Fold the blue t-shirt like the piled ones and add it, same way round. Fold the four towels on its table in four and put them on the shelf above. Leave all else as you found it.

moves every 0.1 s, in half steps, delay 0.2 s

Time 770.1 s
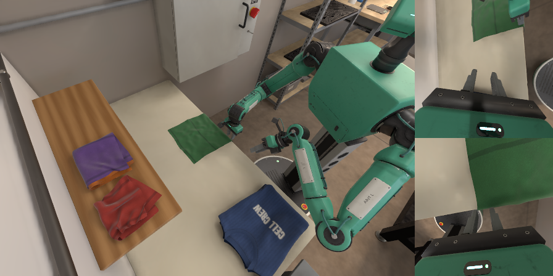C554 R547735429499600500434500575028e601701502 L566692375437577507575558532034e618673283

R490478503500466500500
R494488502500478500500
hold
R503498500
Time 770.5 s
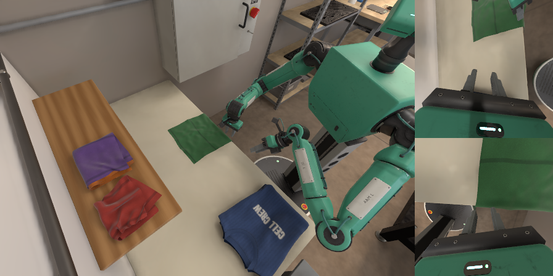C554 R544730430500600499417500556033e596697504 L566692375437577507575558531034e618673283

hold
hold
B500500496
B500500485
B500500470
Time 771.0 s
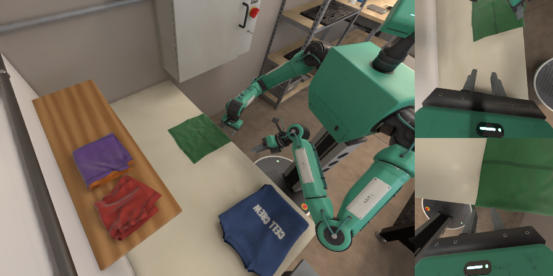C554 R544730430500600499417500555033e596697505 L566692375437577507575558531034e617673284

B500500456
B500500445
B500500435
B500500429
